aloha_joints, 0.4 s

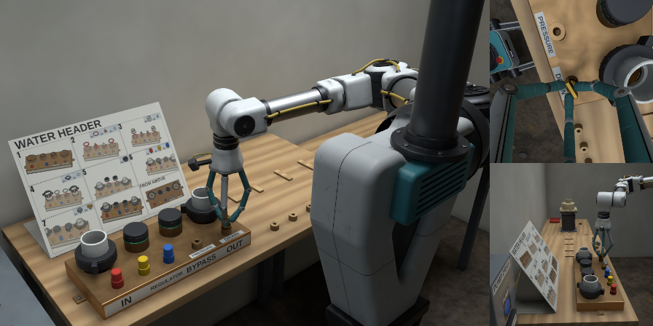R joints 79 42 -92 115 78 -85 118, 520 -130 87, 0 0 -100, 72 -70 0, 13, tips 0 -17 198, 8 6 200, -12 2 198. Torso joints 414. Base. Camera -284 510 787, 67 -58 -47, -65 -76 1
[1.380, 0.738, -1.614, 2.010, 1.356, -1.477, 2.058, 0.08, 0.000, -0.017, 0.198, 0.008, 0.006, 0.200, -0.012, 0.002, 0.198, 0.414, 0.000, 0.000, 0.000]

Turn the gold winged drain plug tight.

[1.436, 0.744, -1.642, 2.019, 1.398, -1.463, 1.372, 0.20, 0.000, -0.027, 0.199, 0.021, 0.012, 0.199, -0.021, 0.010, 0.199, 0.414, 0.000, 0.000, 0.000]
